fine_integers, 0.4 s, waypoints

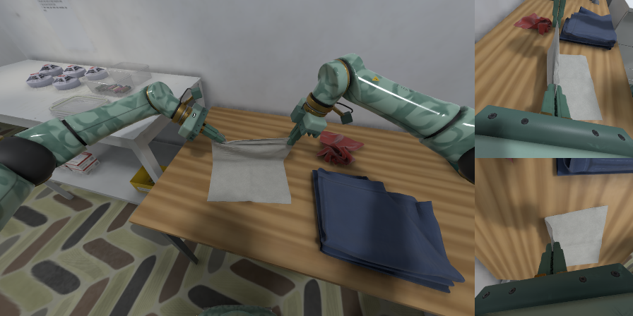R 590 -174 918, 9 25 -96, -100 4 -9, 2. L 605 56 915, -6 -78 -62, -98 17 -12, 2. Base. Head 0 47. Camera 199 0 1253, 68 0 -73, 0 -100 0
58952,-17448,91790,-20162,20714,1726,191,60480,5621,91550,14868,-18714,8498,194,0,0,0,-13,8191

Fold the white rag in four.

55577,-17145,90941,-19884,20156,821,38,57123,6083,90971,12016,-20894,8659,0,-2,17,-2,-20,8190
